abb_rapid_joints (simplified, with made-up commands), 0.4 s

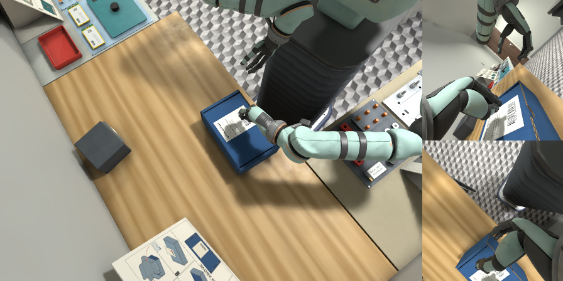R joints 71 32 -84 134 99 -139 -1, 340 -89 153, 88 -23 -42, -42 7 -91, 52, tips 12 7 105, 18 72 105, 3 72 106. L joints 46 40 -53 89 129 -49 -55, 452 12 112, 2 -50 -87, -3 87 -50, 0, tips 11 -39 102, 19 -40 105, 3 -44 106. Torso joints 311. Base. Camera 730 184 841, -20 -26 -95, -69 72 -5
T_ROB_R: MoveAbsJ [71.2,32.2,-83.7,134.0,98.7,-139.0,-1.2], v10, fine, tool0;
T_ROB_R: g_MoveTo 52.4;
T_ROB_R: Set_thumb [12.3,6.9,104.7];
T_ROB_R: Set_index [17.7,71.7,105.3];
T_ROB_R: Set_middle [3.2,72.0,105.5];
T_ROB_L: MoveAbsJ [46.1,39.8,-53.2,88.8,128.9,-48.9,-55.3], v10, fine, tool0;
T_ROB_L: g_MoveTo 0.0;
T_ROB_L: Set_thumb [10.6,-38.8,101.5];
T_ROB_L: Set_index [19.3,-40.3,104.7];
T_ROB_L: Set_middle [2.9,-43.7,106.3];
Set_torso [310.7];
Set_base [0.0,0.0,0.0];

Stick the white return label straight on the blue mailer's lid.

T_ROB_R: g_MoveTo 52.6;
T_ROB_R: Set_thumb [12.3,6.7,104.7];
T_ROB_R: Set_index [17.7,71.8,105.2];
T_ROB_R: Set_middle [3.2,72.2,105.5];
T_ROB_L: MoveAbsJ [46.9,49.3,-47.5,93.1,137.4,-56.7,-52.1], v300, fine, tool0;
T_ROB_L: g_MoveTo 55.2;
T_ROB_L: Set_thumb [11.7,-5.2,103.5];
T_ROB_L: Set_index [19.3,-73.6,106.2];
T_ROB_L: Set_middle [2.4,-73.0,106.4];
